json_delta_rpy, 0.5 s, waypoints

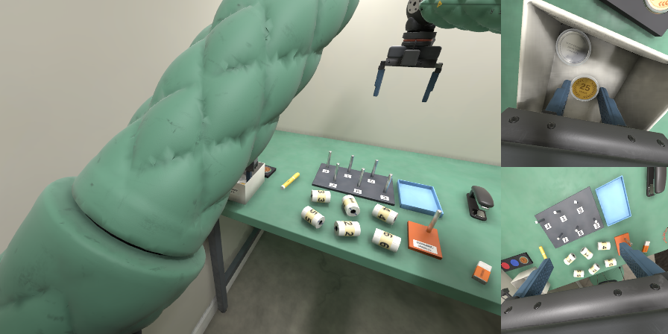R 907 116 338, 0 0 -100, 0 -100 0, 110. L 641 494 19, 0 0 -100, 31 -95 0, 45. Camera 135 57 472, 68 53 -50, 61 -79 -1

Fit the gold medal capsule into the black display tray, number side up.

{"right": {"position": {"x": 0.1, "y": 0.2, "z": -0.2}, "rotation": {"roll": -0.1, "pitch": 0.0, "yaw": -0.1}}, "left": {"position": {"x": -0.5, "y": 0.2, "z": 23.4}, "rotation": {"roll": 0.1, "pitch": -0.1, "yaw": 9.5}, "grip": 0.37}}
